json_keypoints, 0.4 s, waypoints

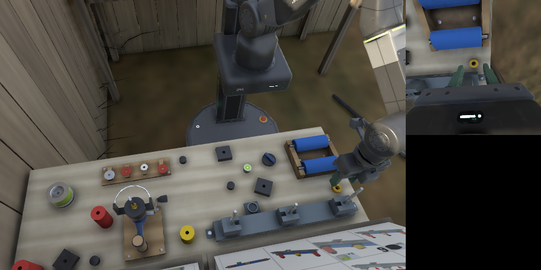R 609 110 56, -1 -1 -100, -4 100 -1, 46. Camera 868 -321 750, -55 9 -83, 14 99 1
{"arm": {"points": [609.4, 110.9, 175.9, 610.1, 77.1, 56.1, 607.3, 143.0, 55.7]}}

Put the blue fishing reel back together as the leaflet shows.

{"arm": {"points": [609.1, 114.6, 156.8, 610.1, 81.3, 36.9, 607.3, 147.3, 36.7]}}
